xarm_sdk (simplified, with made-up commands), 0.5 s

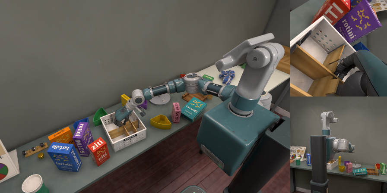R 567 216 73, 16 2 -99, 10 99 3, 10, tips 14 34 124, 24 59 125, 7 59 125, -9 41 62, -21 40 57. Base. Camera -117 509 921, 63 -43 -65, -57 -82 -1
arm.set_servo_cartesian([567.0, 216.3, 72.7, 178.1, 9.2, 174.0])
arm.set_gripper_position(90)
arm.move_thumb(14.4, 33.9, 124.5)
arm.move_index(23.8, 58.8, 125.5)
arm.move_middle(6.8, 59.3, 125.4)
arm.move_ring(-9.5, 41.0, 62.3)
arm.move_little(-21.3, 39.8, 56.7)
base.move(0.0, 0.0, 0.0)

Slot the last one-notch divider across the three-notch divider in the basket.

arm.set_servo_cartesian([566.8, 216.8, 81.6, 178.1, 9.2, 174.0])
arm.set_gripper_position(104)
arm.move_thumb(14.6, 34.2, 124.5)
arm.move_index(23.8, 59.9, 125.5)
arm.move_middle(6.8, 61.0, 125.4)
arm.move_ring(-9.4, 40.3, 65.8)
arm.move_little(-21.3, 39.6, 59.1)
base.move(0.0, -0.1, 0.0)
